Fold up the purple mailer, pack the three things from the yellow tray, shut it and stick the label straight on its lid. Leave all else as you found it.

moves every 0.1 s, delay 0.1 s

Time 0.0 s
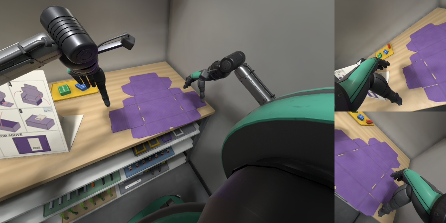C548 R536595365500600499442500582096t515488623i521606624m504606625r487607622l472604602e600577285 L451571331500600500557500418096t515512623i521394624m504394625r487393622l472396602e405541251 E465543

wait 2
Li501500500r500511501l500502501
Li502500500m501500500r500542494l502524507
Li502500500m502500500r502564467l506554496
Lr503552448l507561468
Lr502524456l504538454
Ll502512463
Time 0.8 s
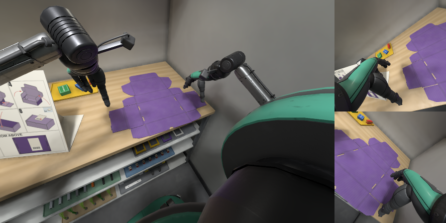C548 R536595365500600499442500582096t515488623i521606624m504606625r487607622l472604602e600577285 L451571331500600500557500418096t515512623i523394624m506394625r489457592l477450598e405541251 E465543

Lr500500495l500500483
Lr500499495l501500494
Lr500499496
Ri501500500r500489501l500498501
Ri502500500m501500500r500458494l502476507
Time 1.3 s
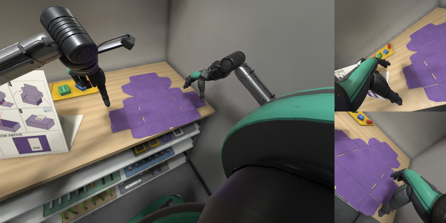C548 R536595365500600499442500582096t515488623i521606624m504606625r487607622l472604602e600577285 L451571331500600500557500418096t515512623i523394624m506394625r490460567l479461560e405541251 E465543

Rm502500500r502437467l506446496
Rm502500500r503449447l507439468
Ri501500500r502476456l505460455
Rr501496479l501489465
Rl500501483
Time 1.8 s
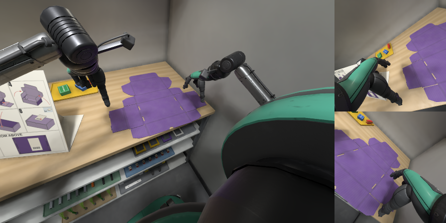C548 R536595365500600499442500582096t515488623i523605624m506606625r490540575l479538577e600577285 L451571331500600500557500418096t515512623i523394624m506394625r490460567l479461559e405541251 E465543

Rr500500498l500501494
Rr500501496l501500496
R500500501
R499500504r500500498e497502504
R498500507499501501500r500500499e494504507
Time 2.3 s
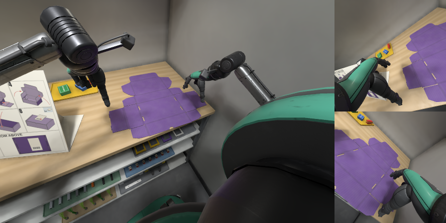C548 R536595365500600499442500582096t515488623i524605624m506606625r490540567l479539560e600577286 L451571331500600500557500418096t515512623i523394624m506394625r490460567l479461559e405541251 E465543

R497501509498501501500e491505509
R496501511498500501500e489505511
R494501513498500501500e487505514
R492500515498500501500e485505516
R491499517497500501500e483504519
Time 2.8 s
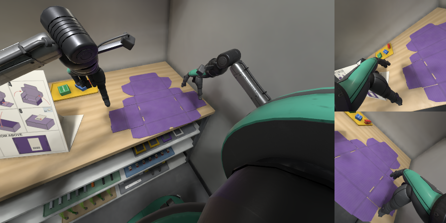C548 R534595371498600496443502582096t515488623i524605624m506606625r490540566l479539559e595579291 L451571331500600500557500418096t515512623i523394624m506394625r490460567l479461559e405541251 E465543

R489498518497500500500e481503521
R486497518497499500500e479501522
R484494519497499500500e477499524
R484491520497498499500e476496525
R483489520497498498500e476493526
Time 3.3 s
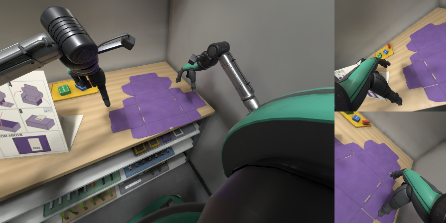C548 R528594380498599490442507581096t515488623i524605624m506606625r490540566l479539559e585580303 L451571331500600500557500418096t515512623i523394624m506394625r490460567l479461559e405541251 E465543

R481485520498498498500e476489526
R482482519498497498500e476486525
R483478518498497497500e476483524
R484476516499497496500e477480523
R486474515499498495500e479477522
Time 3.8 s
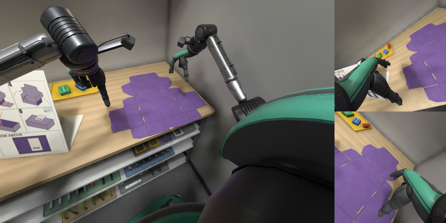C548 R518586391503599484438514577096t515488623i524605624m506606625r490540566l479539559e571573317 L451571331500600500557500418096t515512623i523394624m506394625r490460567l479461559e405541251 E465543

R489471514499498495500e480474520
R492469513500498495500e482474517
R494468512501499495500e484473515
R497468509501500495500e486474512
R499468507500500496500e488473510
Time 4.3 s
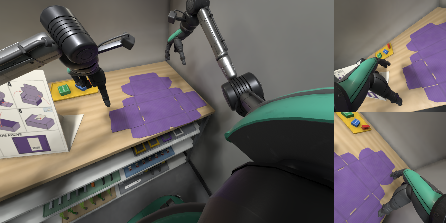C548 R513570399514598483437522575096t515488623i524605624m506606625r490540566l479539559e560559328 L451571331500600500557500418096t515512623i523394624m506394625r490460567l479461559e405541251 E465543

R500470506500500496500e490474508
R502474505501501496500e493478506
R503476504501501496500e494480504
R503479503500501497500e495483502
R503483502500501498500
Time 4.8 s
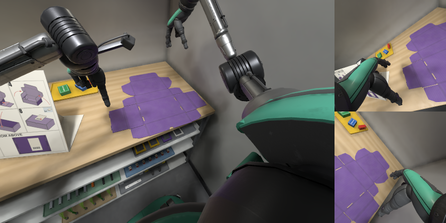C548 R514555402521596484440526576096t515488623i524605624m506606625r490540566l479539559e555546332 L451571331500600500557500418096t515512623i523394624m506394625r490460567l479461559e405541251 E465543

R503488501501501498500
R502493500
R500497500
hold
hold
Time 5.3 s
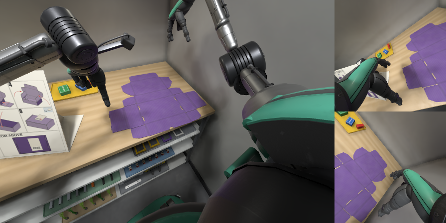C548 R515549403524596484442527577096t515488623i524605624m506606625r490540566l479539559e553542333 L451571331500600500557500418096t515512623i523394624m506394625r490460567l479461559e405541251 E465543

hold
B500504492
B500512477
B499522459
B499529446
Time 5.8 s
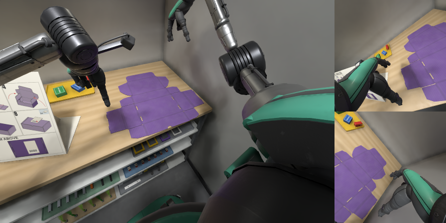C548 R515550403524596484442527577096t515488623i524605624m506606625r490540566l479539559e552542333 L450571331500600499557500418096t515512623i523394624m506394625r490460567l479461559e405541249 E465543

R498497496 B500532440
B500531442
B500526451
B500518465
B500508482
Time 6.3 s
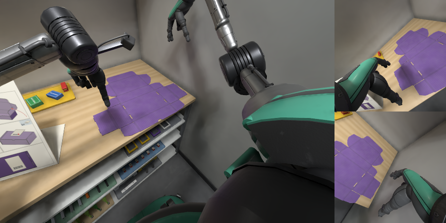C548 R515549403524596484442527577096t515488623i524605624m506606625r490540566l479539559e553542335 L451571331500600500557500418096t515512623i523394624m506394625r490460567l479461559e406541250 E465543

hold
hold
hold
hold
hold
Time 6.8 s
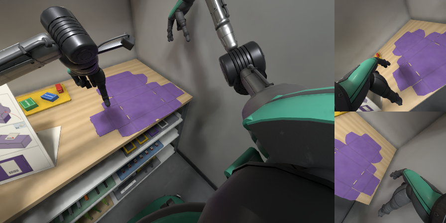C548 R515549403524596484442527577096t515488623i524605624m506606625r490540566l479539559e553542332 L450571331500600500557500418096t515512623i523394624m506394625r490460567l479461559e405541250 E465543

R499501499 L500501499
R500507501e498508501 L500506500e502517502
R501514501e496518503 L500514501e503534505
R500522501499500500500e495527504 L500522501e503543507
R499527501e497531505 L499526501499500500500e503545507
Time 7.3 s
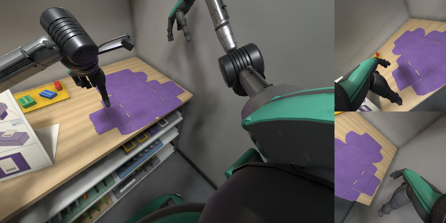C549 R516550402524596484442527577096t515488623i524605624m506606625r490540566l479539559e554542332 L451572330500600500557499418096t515512623i523394624m506394625r490460567l479461559e407544250 E465543

R499528501e498532505 L499527501e504544506
R500522500500500499500e498527505 L500522500e502537506
R500519499e498525505 L501520500e502534506
R500518499e498525505 L501519499500500500500e502532507
R500518500e498525505 L500518500e501532507
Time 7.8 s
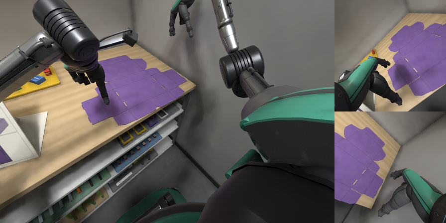C551 R520551397524596483442528577096t515488623i524605624m506606625r490540566l479539559e556545329 L455572326501600499556499417096t515512623i523394624m506394625r490460567l479461559e412553249 E465543

R500519500e498526506 L500519500e502533507
R500519500e498526506 L500519500e503533508
R500518499e498526506 L501518500e503534508
R501517499e500525506 L501518499e501531509
R501515499e503522507 L500516499e495522509
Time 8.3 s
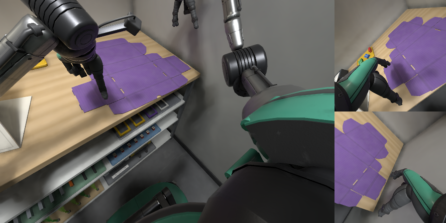C554 R524547391524596483443528577096t515488623i524605624m506606625r490540566l479539559e560545327 L459568321501600499556498417096t515512623i523394624m506394625r490460567l479461559e417557248 E465543

R501510499500500501500e504518507 L500510499501500500500e492513511
R501502498e504509504 L501503499501500501500e493503507
R501498498 L501499499
hold
hold
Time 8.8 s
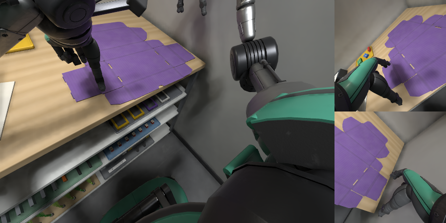C556 R528541387523596483443527577096t515488623i524605624m506606625r490540566l479539559e564543325 L462562317500600500555500417096t515512623i523394624m506394625r490460567l479461559e417554249 E465543

R500502501500500500500
R500502501
R500501500 E504490
E512465
E523435
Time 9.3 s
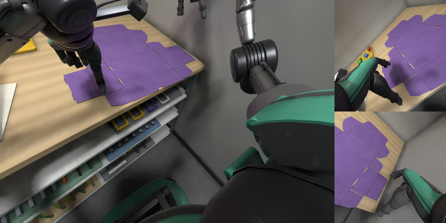C554 R529542387523596483443527578096t515488623i524605624m506606625r490540566l479539559e565544324 L463563317500600500555500416096t515512623i523394624m506394625r490460567l479461559e417555249 E465542

E530414
E531413
E523434
hold
hold
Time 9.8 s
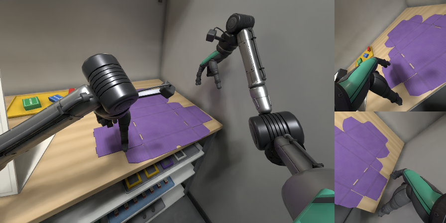C534 R551549378521596480454527585096t515488623i524605624m506606625r490540566l479539559e578551311 L476571317500600500543500410096t515512623i523394624m506394625r490460567l479461559e421562256 E473519

hold
hold
hold
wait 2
Le494492500
Le487479500
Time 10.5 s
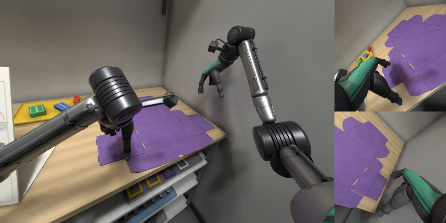C532 R553550377520596480455527585096t515488623i524605624m506606625r490540566l479539559e579552310 L477571317500600500542500409096t515512623i523394624m506394625r490460567l479461559e422563257 E474517

Le484469500
L500499499e484466499
Le486465498
Le489464497
Le490463495
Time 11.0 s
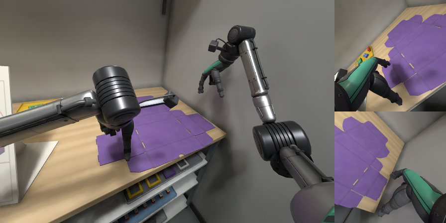C532 R553550377520596480455527585096t515488623i524605624m506606625r490540566l479539559e579552310 L477571317500600500542500409096t515512623i523394624m506394625r490460567l479461559e414547257 E474517

Le493470495
hold
L499500500
hold
hold
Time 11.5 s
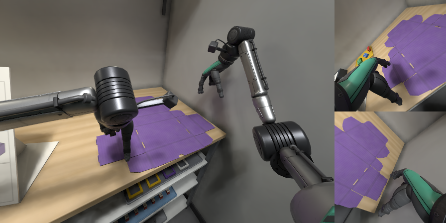C532 R553550377520596480455527585096t515488623i524605624m506606625r490540566l479539559e579552310 L477571317500600500542500409096t515512623i523394624m506394625r490460567l479461559e412536255 E474517

R498502501i500498501 L499499502499500499500i501502501
R489517511t500506501i500491501m500494500e500501500 L489496513496499499500t500494501i501509501m500506500
R481535523t500511501i500486501m500488500e494505501 L477494526493497499500t500489501i500514501m500512500
R480547534t500511501i500488500m500488500e485507504 L468498537490496498500t500489501i500512500m500512500
R482552538t500513500i500490499m500488500 L464504543488496498500t500487500i500510500m500512500
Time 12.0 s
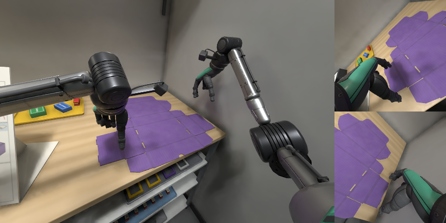C532 R547560384520596480455528585085t515496624i524594626m506598625r490540566l479539559e578553311 L470570325502600492545492411085t515504624i524406626m506402625r490460567l479461559e412535256 E474517

R490550531501500499500t500513500i500489500m500488500 L463508544488497498500t500487500i500511500m500512500
R496542520t500512500i500495500m500488500 L466511540489497498500t500487500i500510500m500512500e523498513
R499525510t500506500i500494500m500495500 L476518527492497498500t500494500i500504500m500505500e519501510
Rt500504500m500495500 L487522515496498499500t500496500i500502500m500504500
Rt500506500i500496500r500500499 L495517506t500495500i500503500m500503500r500500499
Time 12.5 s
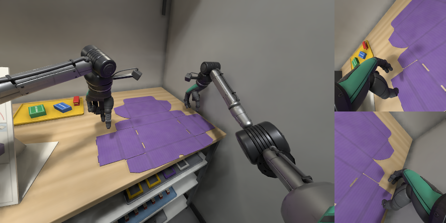C532 R543581396521596480455528585056t515511624i524582625m506583625r490540566l479539559e570556312 L454577343507596472549472417056t515488624i524419626m506417625r490460567l479461559e421535261 E474517

Rt500501500i500499500m500498500 Lt500499500i500501500m500502500
Rt500505500i500497500m500497500 Lt500496500i500503500m500502500
Rt500499500i500501500m501500500 Lt500501500i500499500m501500500
Rt500499500i500501500
Rm500501500
hold
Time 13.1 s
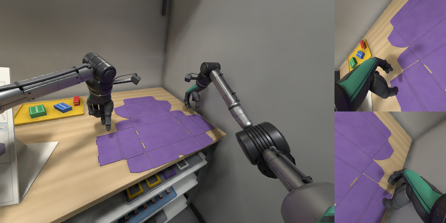C532 R543580396521596480455527585051t515514624i524580625m507580625r490540566l479539559e570557312 L453580345507596472549472417051t515486624i524420626m507420625r490460566l479461559e422537262 E474517

hold
R501499500
hold
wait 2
R500507498 L502508500
R500515496 L504516501
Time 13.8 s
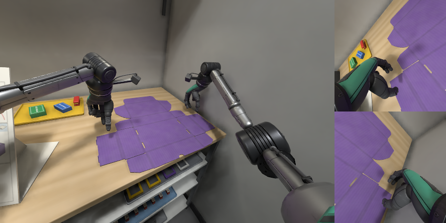C532 R543581396521596480455527585052t515514624i524580625m506580625r490540566l479539559e570556312 L453580345507596472549472417052t515486624i524420626m507420625r490460566l479461559e422537262 E474517

R501516496 L505517502
R501512497 L504513501
R500509497 L502509500
R499506497 L501507499
R500505497 L502504499
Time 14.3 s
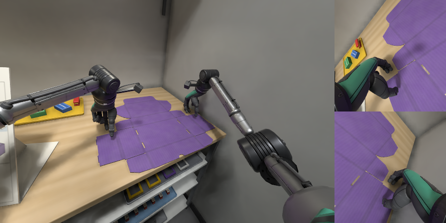C532 R543587394521596481455527585052t515514624i523580625m506580625r490540566l479539559e573561310 L455588345507596472549472417052t515486624i524420626m507420625r490460566l479461559e423541262 E474517

R500506497 L503505498
R500506496 L504505498
R499505494i501500501 L505505497
R499505493i502500501 L507505496i501501500
R500505492 L508504496
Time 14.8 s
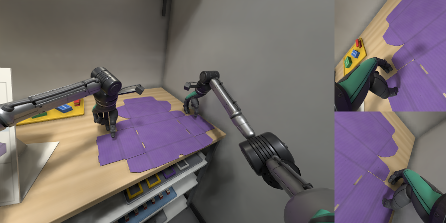C532 R543588393520596482455526586052t515514624i523580625m506580625r490540566l479539559e574563309 L456588345507596474550474417052t515486624i523419625m507420625r490460566l479461559e423542263 E474517

R500506494 L506504497
L504504499i501501500
hold
R500506499 Li502501501
Ri502499500
R500504497 L503502498
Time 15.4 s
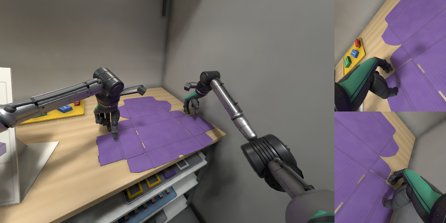C532 R543587391520596482456525586052t515514624i523581626m506580625r490540566l479539559e576564308 L458588344507596473550474417052t515486624i523420625m507420625r490460566l479461559e424542263 E474517

R500502495 L504502497
R501502496 L504502497
R501502496 L503502496i501499500
R501502494i499500500 L503502493498500500500
R502502492499499500500 L503502489
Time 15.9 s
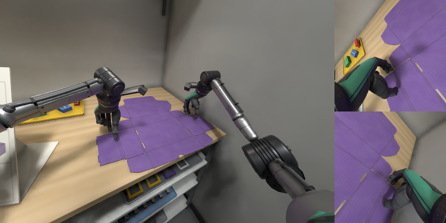C532 R543587389521596481455526586052t515514624i525580625m506580625r490540566l479539559e577564308 L459588343507596473550474417052t515486624i525420626m507420625r490460566l479461559e423542262 E474517

R501502489 L503502485499499500500i499501500
R500502487499499499500 L502502482
R499502483499498499500 L501502478498498500500e485500492
R498502480 L500502474i499501500e483500491
R495502478499498500500i500499500 L498502472499498499500i499501500e481502488
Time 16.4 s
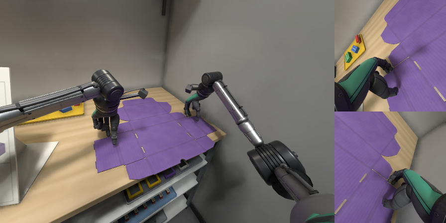C532 R543587383521596482454526585052t515514624i524580625m506580625r490540566l479539559e581567305 L460587335507596473551474418052t515486624i525419625m507420625r490460566l479461559e418542259 E474517

R492502478499497500500 L495502471499498499500
R488502477 L493502470498498500500i499501500
R487501477498498499500 L491502470498498500500i499501500
R485501477498498499500 L489502472498498500500
R484501478499498500500 L487502472498498500500
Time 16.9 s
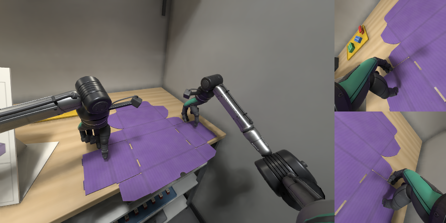C532 R538588372522596482451527583051t515514624i523579625m506580625r490540566l479539559e586571301 L458588320508596474554473420052t515486624i524420625m507420625r490460566l479461559e407544252 E474517

R482501480499498500500i501501501 L486502473499498500500
R482501481499498500500 L486502475499498500500
R482501483499498500500i501502500 L486502478498498500500i500499500
R484502486499498500500 L486502481e487498485
R486502489i501503500 L488502485498499500500i500498500
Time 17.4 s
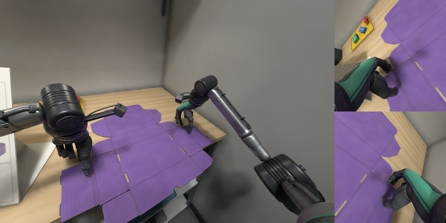C532 R530587361522596483448527581051t515514624i523579626m506580625r490540566l479539559e586573299 L451588307509596474557473422051t515486624i523421625m507420625r490460566l479461559e397545242 E474517

R488501491 L490502488499499500500
R490501494 L492502491i500497500
R494502497500499500500 L495502495
R497502499i501503500 L497502497
Li500497501
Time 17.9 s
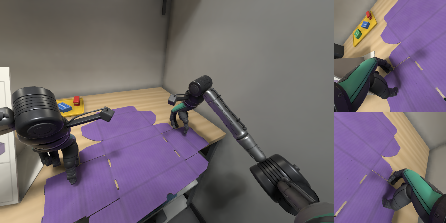C532 R524587357522596483447527580051t515514624i523579625m506580625r490540566l479539559e584575300 L446587302509596474558473423051t515486624i524421625m507420625r490460566l479461559e393544237 E474517

hold
hold
R499494500t500505500i501496500m500495500 L499494500t500506500i500491500m500495500
R499485500i500495500 L499486500t500511500i499483500m500489500
R499474500t500505500m500495500e501482510 L500478500t500516500i500482499m500485500
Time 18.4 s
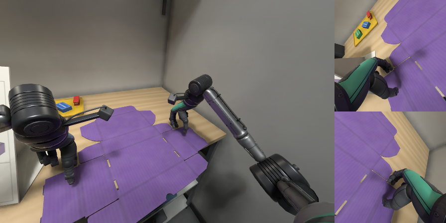C532 R524586357523596483447527580048t515516624i524579625m506578625r490540566l479539559e584574300 L446585301509596473558473423058t515489624i524415626m507417625r490460566l479461559e393544236 E474517

R500470500t500504500i500495500m500495500e506474511 L501475499501500500500t500516500i500485499m499483500e500482501
R501476502499500505500t500504500i500495500m500495500e509479505 L505482499507504502500t500516499i500489499m499484500e497479495
R500486504498500510500t500504500i500495500m500495500e508491499 L510492498514509504500e494488491
R497492509498500512500t500504500i500495500m500495500 L517498499517511505500
R495495513498500512500t500504500i500495500m500495500 L524499500518511505500
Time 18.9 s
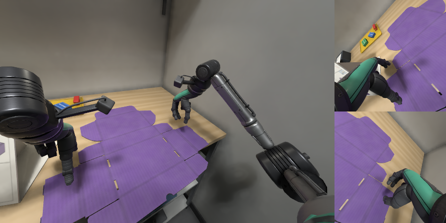C532 R523574358514597481444523580033t515522624i524570625m506570625r490540566l479539559e586565303 L449577302504599486551486415096t515511623i524394624m506394626r490460566l479461559e392537235 E474517

R493495518499500512500t500504500i500495500m500495500 L532499502518511505500
R491496521499500512500t500505500i500495500m500495500 L540499503518511505500
R489496525499500512500t500505500i500495500m500495500 L548499504518511505500e519499525
R487497529499500511500t500505500i500495500m500495500 L554500505518511505500e527498532
R485498533499501511500t500505500i500495500m500495500 L561500506518511505500e537498538
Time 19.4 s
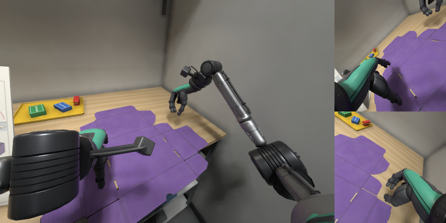C532 R518572369492597478440513579019t515528625i524562625m506562626r490540566l479539559e581567305 L469577305494598521532521408096t515512623i523394624m506394626r490460566l479461559e397537242 E474517

R484500534499501511500t500505500i500495500m500495500 L567501507518511504500e546500540
R486500530499500509500t500505500i500495500m500495500 L573500508518511504500e558499540
R489500522500500507500t499505500i500495500m500494500 L573501508517510504500e562499534
R494500512t499505500i500495500m500494500 L547501505511506503500
Rt500505500i500495500 L516499501
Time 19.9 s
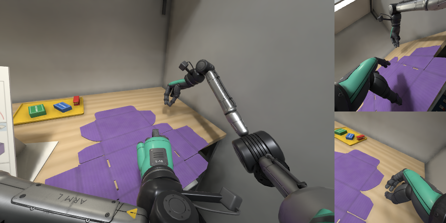C532 R509572384476594476439505579004t515536625i524555626m506554626r490540566l479539559e569563310 L506577309493586551512552415096t515512623i523394624m506394626r490460566l479461559e424537262 E474517

Rt500505500i500496500
Rt500505500
R500500500500500500500t501509497i498495498m500495498
Rt502519492i497490496m499490495r500500497l500501498
Rt503525488i496487494m499487493l500500497 L500500500
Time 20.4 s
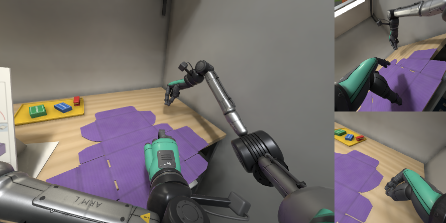C532 R509572385476594476439504579000t515542624i523550625m506550625r490540566l479539559e569563310 L507577310493585553511553416096t515512623i523394624m506394626r490460566l479461559e428537264 E474517

Rt502520491i497490495m499491494r500500497l501500497
Rt502512495i498494497m501495497r500500497l501501498
R500503499498499502500t501502499i500498499m502500500r500500497l501501498 L500506500
R499507499496499505500t500500499i501499500m500501501r500500497l500500498 L500514499
R498509499495498507500t500500499m499500500r500501497l500500498 L500518499
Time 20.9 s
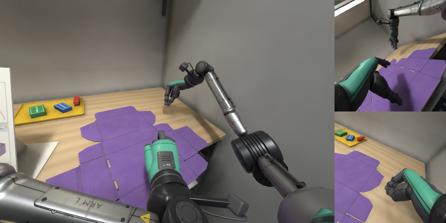C532 R509573385474593474438504578000t515543623i524551625m506549625r490540561l479540555e568563310 L507579310493585553511553416096t515512623i523394624m506394626r490460566l479461559e428537264 E474517

R499510498495498507500r500501499 L500516499
R499510498495498507500r500502500l500501500 L500512500
R499510498494498507500l500500501 L499511501e501502501
R498510498494498507500r499501501 L499510502
R498511498495498507500 L498510502
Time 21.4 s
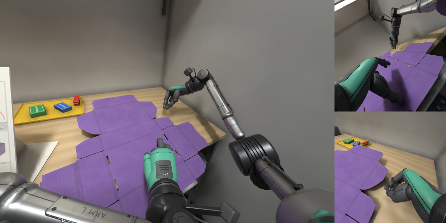C532 R508577383463586464435504576000t515542623i524550626m505549625r490542560l479540554e567565310 L507586310493585552511553416096t515512623i523394624m506394626r490460566l479461559e429540264 E474517

R499507499496498506500t499502500 L499507502
hold
Ri499498499
hold
Rt500502499
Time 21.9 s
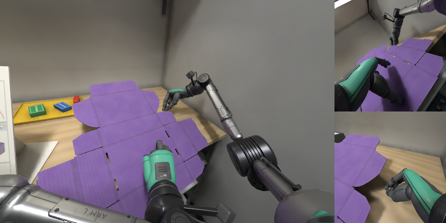C532 R507580383458581459433503574000t515542624i524550625m505550625r490542560l478540554e566567309 L507588310493585552511553416096t515512623i523394624m506394626r490460566l479461559e429541264 E474517

hold
Lt501501500
R497501498499499503500m501499499
R489504492496497511500
R481507487492495519500t500503500
R478508485491494522500m500499500
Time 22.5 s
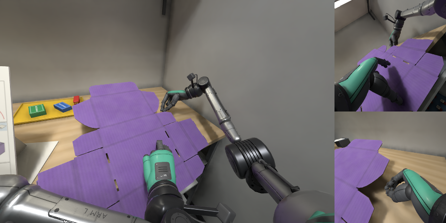C532 R504580380451574454430499572000t515542623i524550625m506550625r490542560l478540554e565568309 L507588310493585552511553416096t516512623i523394624m506394626r490460566l479461559e429541264 E474517

R478505485492494521500
R477501482493494520500
R476498481495495519500
R480497484496495518500 Lt499500500
R486497488497495515500 L500500499497500500500
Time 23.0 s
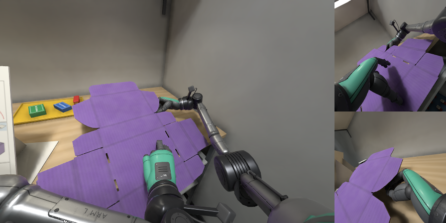C532 R491580371434546440427480565000t515543624i524551625m506550625r490542560l478540554e558578305 L507588310493585552511553416096t516512623i523394624m506394626r490460566l479461559e429541264 E474517

R493499494498497509500 L500498499488500499500
R499501498500498503500 L501497498481501497500e492499497
R501502500t499502499 L502499498478501497500
R502503501501498500500 L503501498477501497500
R502503501 L503502499476501497500
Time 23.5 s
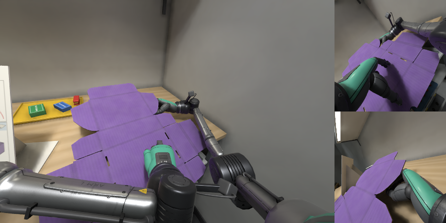C532 R489580368432537436426473562000t515542624i524551625m506550625r490542560l478540554e555579304 L508588308497597526512526404096t515513623i523394624m506393626r490460566l479461559e426541263 E474517

R501502501500499501500 L502502500477502498500m501501500
R500501501501499501500t500502499 L500502501480504500500
R500500501501498501500 L498502501485509502500m502506501
R501500500501498502500 L495504501491517504500m503508502e492497496
R501499499 L491506502496523505500m504508503e484496493
